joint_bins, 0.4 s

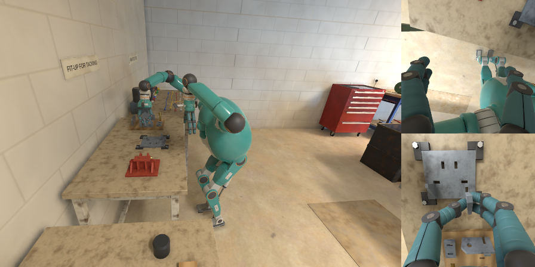R joints 148 52 -108 85 131 -69 63, 545 -33 131, 6 23 -97, 99 -17 2, 1, tips 0 -8 143, 12 10 146, -12 11 147. L joints 131 100 -60 119 -51 115 -31, 335 307 224, 0 0 -100, 0 -100 0, 126, tips 0 75 145, 12 -74 147, -12 -74 147. Torso joints 391. Base. Camera 577 1198 619, -30 -85 -43, -95 31 5

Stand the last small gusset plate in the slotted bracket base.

117 120 115 147 112 164 156 0 128 128 128 128 128 128 128 128 128 128 128 128 128 128 128 128 255 128 128 128 128 128 128 128 128 128 128 128 128 128
